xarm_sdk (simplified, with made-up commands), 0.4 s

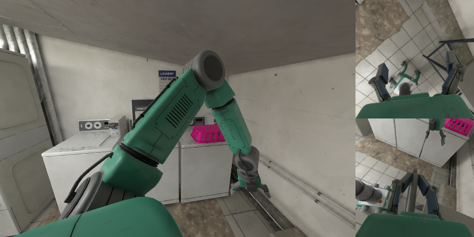R 420 -19 1204, -2 85 -53, 100 3 0, 12. L 528 362 1086, 33 6 -94, 76 -62 22, 116. Base. Head 68 14. Camera 82 87 1536, 36 90 -24, 93 -37 -1
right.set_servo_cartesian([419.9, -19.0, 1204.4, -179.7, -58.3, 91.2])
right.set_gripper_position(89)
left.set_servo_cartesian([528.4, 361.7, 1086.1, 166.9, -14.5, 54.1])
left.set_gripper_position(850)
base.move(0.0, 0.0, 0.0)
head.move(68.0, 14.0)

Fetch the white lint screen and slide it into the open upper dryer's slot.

right.set_servo_cartesian([418.6, -18.1, 1205.2, -179.9, -58.2, 91.3])
right.set_gripper_position(0)
left.set_servo_cartesian([527.4, 362.5, 1086.4, 166.9, -14.5, 54.1])
base.move(-55.7, 13.8, 14.0)
